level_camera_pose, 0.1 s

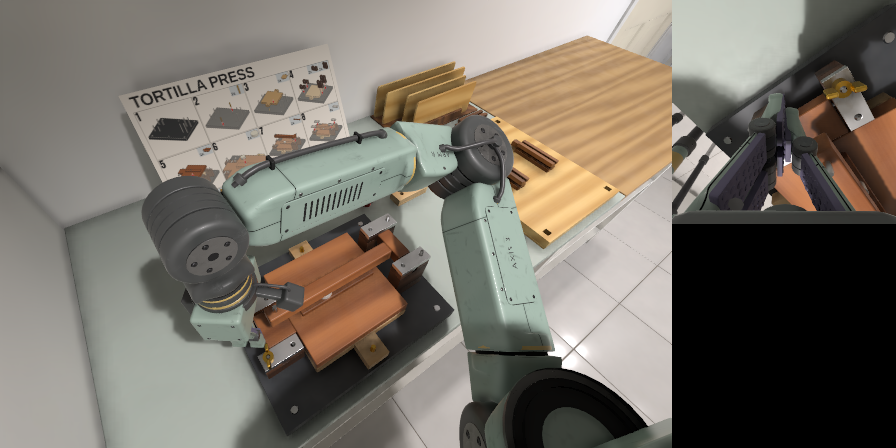R -112 465 169, 0 100 -1, 3 1 100, 0. Base. Camera 1444, 2 78 63, 100 -3 0
R472616292500600499503501600000 B500500500

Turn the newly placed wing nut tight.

R481616292500600500502500600000
